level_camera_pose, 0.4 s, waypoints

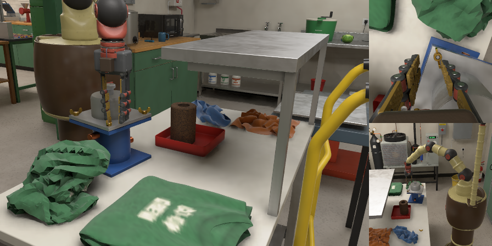R -189 294 910, 0 100 0, -97 -1 26, 38. Camera 483, 1 33 94, 100 -3 0
R453573478500600500403499526038

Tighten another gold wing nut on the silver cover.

R448574475500600500403499526026
